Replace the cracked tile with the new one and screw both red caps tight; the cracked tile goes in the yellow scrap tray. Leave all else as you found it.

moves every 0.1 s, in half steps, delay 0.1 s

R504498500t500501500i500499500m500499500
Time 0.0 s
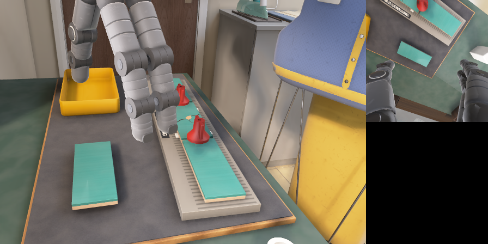C528 R480538339499600500563500422153t500408677i515590678m485590678e476424446

R510498504500494500500t500509500i500491500m500491500
R518498513500484500500t500512500i500488500m500488500
R531498525500472500500t500511500i500489500m500489500
R545498535500464500500t500508499i500490499m500490499
R555500544500460500500t500507499i500489499m500489499e497482528
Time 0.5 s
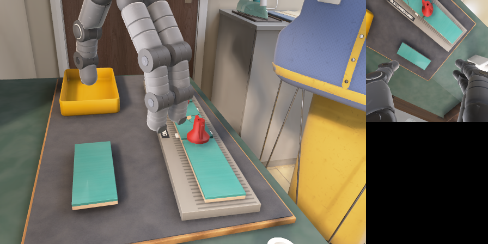C528 R484539342499600500573500432134t500421677i515577679m485577679e475423448

R560502550500458500500t500506500i500489500m500489500e499480530
R562502550500458500500t500506500i500488500m500488500e499482530
R562502550500460498500t500507500i500488500m500488500e497486528
R562502550502460498500t500508500i500488500m500488500
R560502552502458500500t500508500i500488500m500488500
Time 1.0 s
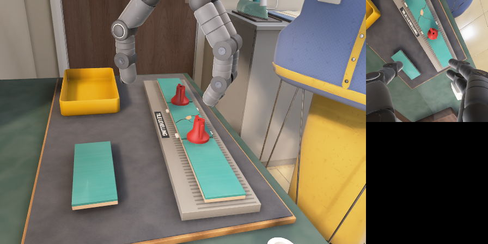C528 R499540355499600499593500464106t500431677i515559678m485559678e475417457

R559506548500458500500t500509500i500488500m500488500
R553506542500460498500t500509500i500488500m500488500
R541508533502458498500t500510500i500488500m500488500e502494512
R529512523502458498500t500510500i500488500m500488500e506494504
R520516513502462498500t500510500i500488500m500488500
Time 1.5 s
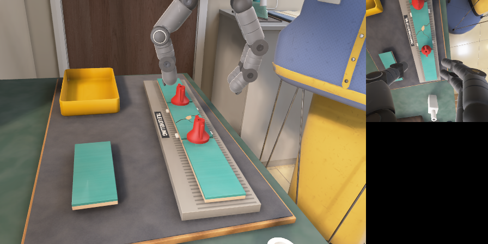C528 R511542366499600500600501502075t500445677i515542678m485542678e476414462

R510518504500470500500t500511500i500488500m500488500
R502514500500480500500t500512500i500495500m500495500
Rt500512500i500495500m500495500
Rt500512500
Rt500501500i500499500m500499500
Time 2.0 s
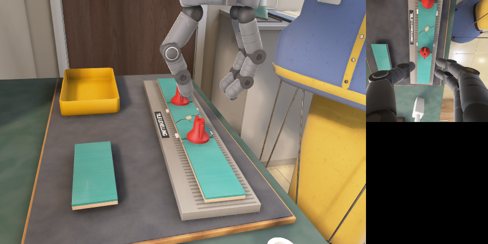C528 R513546367500600500598500521046t500462677i515530678m485530678e476414461

Rt500507498i500492498m500492498
Rt500505500i500499500m500499500
R504498498t500509498i500495499m500495499
R506496498t500518495i500489497m500489497
Rt500502500i500499500m500499500
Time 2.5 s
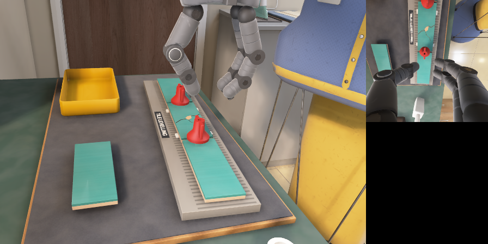C528 R513545367500600500598500521031t500471675i515525677m485525677e476414461

Rt500496502i500505501m500505501
hold
hold
R500518504
R496540508
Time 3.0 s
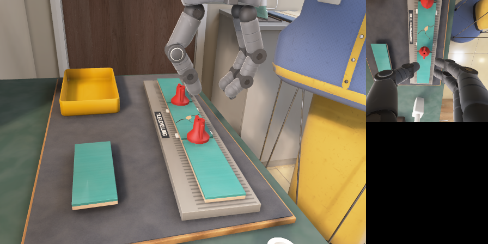C528 R513545367500600500598500521034t500471676i515527678m485527678e476414461

R496554510e478532489
R498554506e480532487
R502546504e484530486
R502538500e486526488
R504528500e488520490
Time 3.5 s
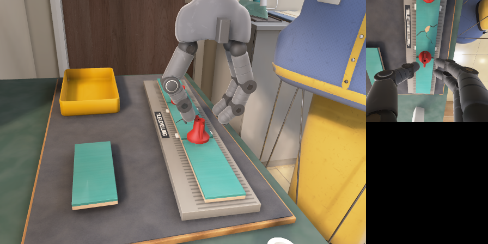C528 R512559369500600500598500521035t500471676i515528678m485528678e472421458

R506522498e492518490
R522510489e501512482
R539502481e509506470
R550496492e511500476
R552498512e504498490
